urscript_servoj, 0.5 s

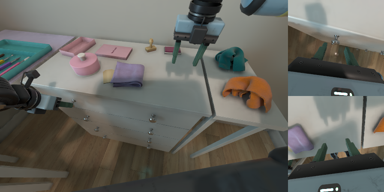R joints 151 39 -98 98 110 -95 77, 529 -193 936, 1 2 -100, -32 -95 -2, 60. L joints 117 70 -88 120 -112 63 -145, 539 307 757, 43 -15 -89, -33 -94 -1, 56. Torso joints 253. Base. Head -8 52. Camera 234 -10 1146, 61 -9 -79, -14 -99 0
servoj([2.6423, 0.6845, -1.7074, 1.7020, 1.9256, -1.6510, 1.3411]) # right
rq_move(115) # right
servoj([2.0496, 1.2190, -1.5435, 2.0933, -1.9470, 1.1005, -2.5327]) # left
rq_move(125) # left
set_torso([0.253])
set_base([0.000, 0.000, 0.0000])
set_head([-0.1389, 0.9095])

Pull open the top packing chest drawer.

servoj([2.0272, 1.2006, -1.5510, 2.0662, -1.9676, 1.0782, -2.5332]) # left
set_base([0.000, 0.000, 0.0004])
